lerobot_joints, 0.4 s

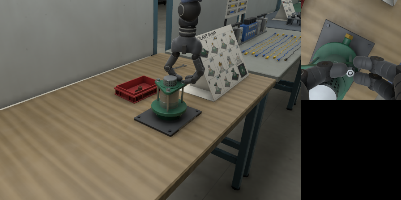R joints 32 134 -85 124 -35 9 -43, 128 -795 145, 1 0 -100, -65 76 -1, 9, tips 0 -17 159, 15 13 160, -15 15 161. Torso joints 744. Base. Camera 707 -111 520, -47 -75 -46, -85 53 0
{"j1.pos": 31.5, "j2.pos": 133.9, "j3.pos": -85.1, "j4.pos": 124.4, "j5.pos": -35.2, "j6.pos": 9.0, "j7.pos": -43.1, "grip.pos": 6, "thumb_x.pos": 0.0, "thumb_y.pos": -17.1, "thumb_z.pos": 159.3, "index_x.pos": 15.2, "index_y.pos": 12.9, "index_z.pos": 159.9, "middle_x.pos": -15.2, "middle_y.pos": 15.1, "middle_z.pos": 160.9, "t1.pos": 744.4, "forward.pos": 0.0, "left.pos": 0.0, "turn_left.pos": 0.0}

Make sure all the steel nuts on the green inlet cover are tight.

{"j1.pos": 31.5, "j2.pos": 133.8, "j3.pos": -85.1, "j4.pos": 124.4, "j5.pos": -35.2, "j6.pos": 9.0, "j7.pos": -43.1, "grip.pos": 0, "thumb_x.pos": 0.0, "thumb_y.pos": -9.2, "thumb_z.pos": 154.4, "index_x.pos": 15.2, "index_y.pos": 6.3, "index_z.pos": 157.2, "middle_x.pos": -15.2, "middle_y.pos": 9.7, "middle_z.pos": 157.3, "t1.pos": 744.4, "forward.pos": 0.1, "left.pos": 0.0, "turn_left.pos": 0.0}
